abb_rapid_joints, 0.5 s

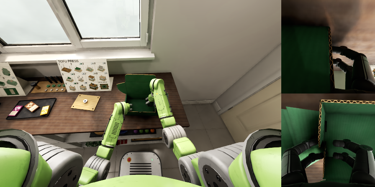R joints -12 1 39 66 129 136 50, 511 -105 41, 0 0 -100, -2 100 0, 33, tips 17 -31 138, 18 18 125, -18 19 126, -18 -19 126. L joints -15 -26 39 88 145 85 80, 503 130 12, 51 4 -86, -1 100 4, 10, tips 19 11 127, 18 -15 127, -18 -16 128, -18 5 130. Torso joints 726. Base. Head 0 54. Camera 101 0 764, 59 0 -81, 0 -100 0
T_ROB_R: MoveAbsJ [-12.0,1.3,38.8,66.4,129.3,135.7,49.9], vmax, fine, tool0;
T_ROB_R: g_MoveTo 33.3;
T_ROB_R: Set_thumb [16.7,-31.1,138.0];
T_ROB_R: Set_index [18.4,18.2,125.3];
T_ROB_R: Set_middle [-18.4,19.4,125.7];
T_ROB_R: Set_ring [-18.4,-18.7,125.9];
T_ROB_L: MoveAbsJ [-14.5,-25.6,38.7,87.9,145.4,85.5,80.4], vmax, fine, tool0;
T_ROB_L: g_MoveTo 10.4;
T_ROB_L: Set_thumb [18.6,11.0,126.9];
T_ROB_L: Set_index [18.4,-15.3,127.5];
T_ROB_L: Set_middle [-18.4,-16.0,127.5];
T_ROB_L: Set_ring [-18.4,5.0,129.9];
Set_torso [726.2];
Set_base [0.0,0.0,0.0];
Set_head [0.0,54.0];

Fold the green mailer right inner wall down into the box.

T_ROB_R: MoveAbsJ [-11.9,-1.2,53.1,62.1,117.1,151.5,37.5], vmax, fine, tool0;
T_ROB_R: g_MoveTo 28.1;
T_ROB_R: Set_thumb [18.9,-23.0,130.6];
T_ROB_R: Set_index [18.4,21.2,130.3];
T_ROB_R: Set_middle [-18.4,21.4,130.7];
T_ROB_R: Set_ring [-18.4,-21.7,130.9];
T_ROB_L: MoveAbsJ [-15.3,-25.5,36.4,87.3,145.2,80.6,83.9], vmax, fine, tool0;
T_ROB_L: g_MoveTo 6.6;
T_ROB_L: Set_thumb [18.6,11.1,126.9];
T_ROB_L: Set_index [18.4,-11.8,125.4];
T_ROB_L: Set_middle [-18.4,-10.8,125.7];
T_ROB_L: Set_ring [-18.4,-7.5,123.1];
